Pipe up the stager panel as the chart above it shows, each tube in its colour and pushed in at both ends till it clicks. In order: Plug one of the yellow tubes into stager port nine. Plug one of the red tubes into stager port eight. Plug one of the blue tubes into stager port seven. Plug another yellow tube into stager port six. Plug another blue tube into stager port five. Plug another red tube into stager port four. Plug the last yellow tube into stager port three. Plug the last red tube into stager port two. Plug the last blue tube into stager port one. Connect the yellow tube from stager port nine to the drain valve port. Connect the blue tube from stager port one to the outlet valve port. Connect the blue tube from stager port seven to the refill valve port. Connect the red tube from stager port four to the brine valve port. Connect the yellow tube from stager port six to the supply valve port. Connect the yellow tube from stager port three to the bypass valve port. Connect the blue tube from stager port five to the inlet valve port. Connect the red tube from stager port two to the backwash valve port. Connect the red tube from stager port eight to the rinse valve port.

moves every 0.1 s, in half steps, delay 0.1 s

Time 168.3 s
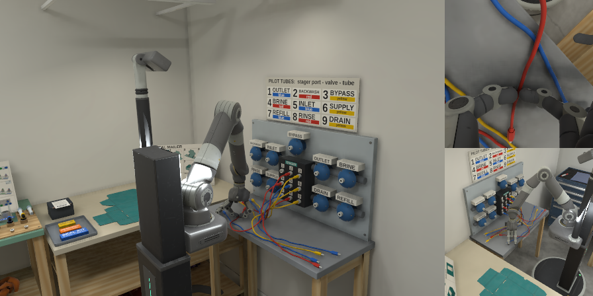C513 R514701692496600505403495526000t500487658i530625657m500510660r470624658e504551633

R500506500t500504500m500500501
Rt500502500
Rt500504497i500497502m500492496r500499500
Rt500508494i500494505m500484491r500496504
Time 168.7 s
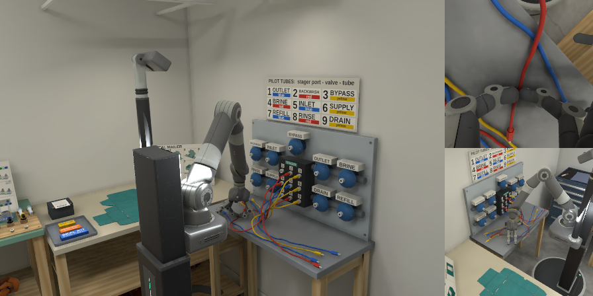C513 R514701692496600505403495526000t500488658i530625657m500510660r470624658e504551633

Rt500512492i500493506m500478487r500492506
R500508500i500492506m500479487r500492506
Ri500492506r500492506
Ri500492506r500492505
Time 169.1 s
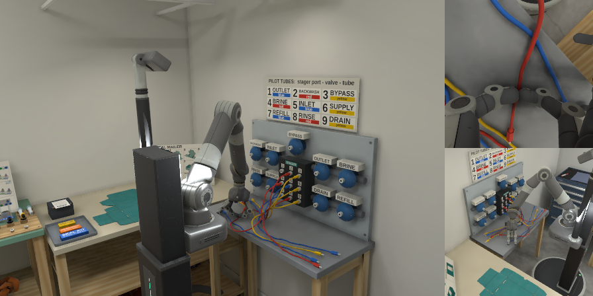C513 R514701692496600505403495526000t500488658i530616664m500509660r470615665e504551633

Ri500492505r500492505
Ri500492505r500492505
Ri500492505r500492505
Ri500492505r500492505
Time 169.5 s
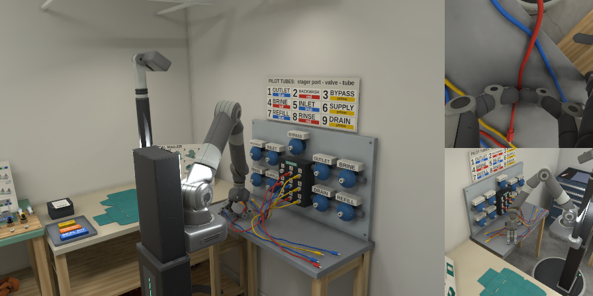C513 R514701692496600505403495526000t500488658i530610668m500509660r470609669e504551633

R501498498i500492505r500492505
R501474498i500492505r500492505
R501456503499498497500i500492505m500479487
R498454511499490497500t500511493i500493503m500482489
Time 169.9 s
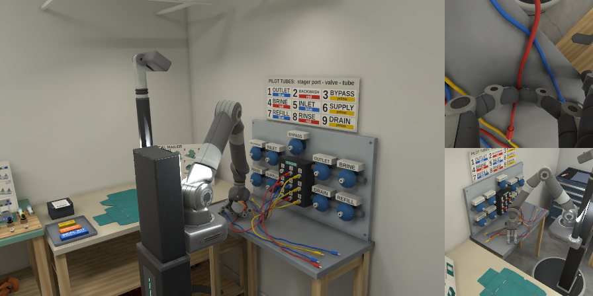C513 R514697692496600505403494525000t500488658i530603673m500509660r470602674e503549630

R495466520498482499500i500496502
R492482528500476500500t500513492i500497501m500480487
R491492534500474500500t500513491i500496501m500479486
R491498534500472500500
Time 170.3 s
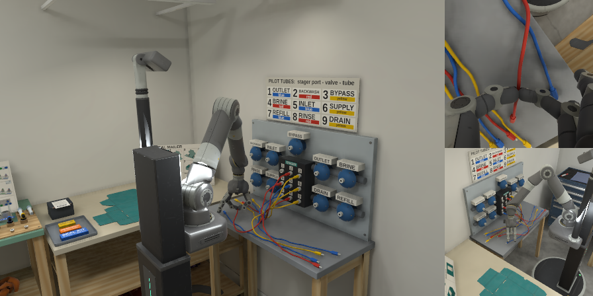C513 R513691696496600505401495513000t500488658i530598675m500508660r470600674e502548629

R490500536500472500500i500498501
R488500535500472500500
R485500535500472500500
R484500537500472500500
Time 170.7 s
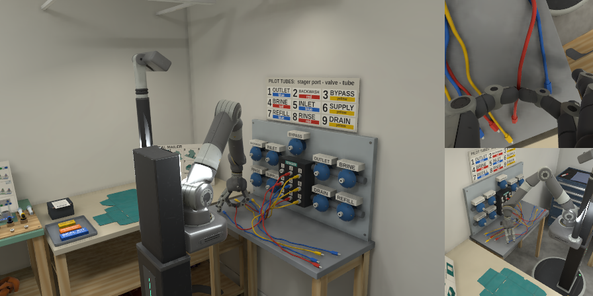C513 R510691705495600503401495488000t500488658i530595676m500508660r470600675e505552634

R479502541500472500500
R473508547500472500500
R474520545502476501500e496528537
R480534532502482501500e497530536
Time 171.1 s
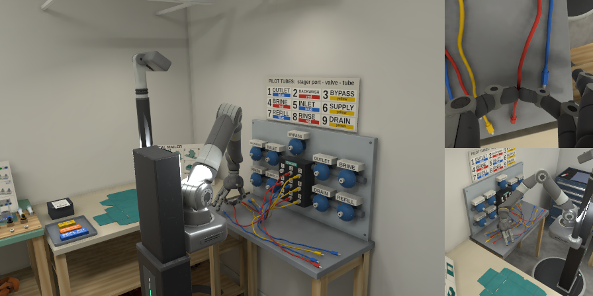C513 R505692715494600502406495467000t500488658i530595676m500508660r470600675e505558641

R488538519501488498500e504530528
R495534509e505522519
R499526502e503514511
R499516497502500501500e501508506
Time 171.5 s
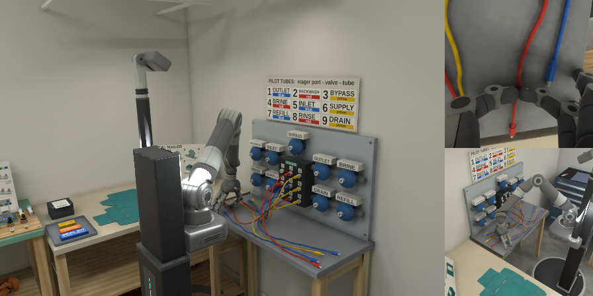C513 R503699719494600501408495460000t500488658i530596675m500508660r470600675e506563646

hold
R497512498
hold
hold
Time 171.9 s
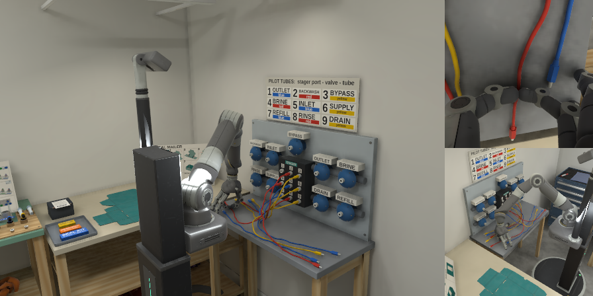C513 R503700719491600500409492460000t500488658i530597675m500508660r470600674e507564646

hold
hold
hold
R500500500500500500500
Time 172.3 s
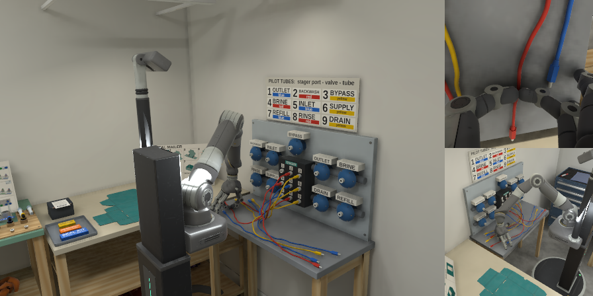C513 R503700719491600500409492460000t500488658i530597675m500508660r470600674e507564646

hold
hold
hold
hold
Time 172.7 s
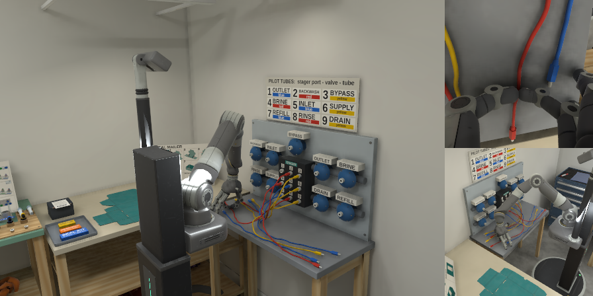C513 R503700719490600499409491460000t500488658i530596676m500508660r470600675e508565646

hold
R500500500500500500500
hold
hold
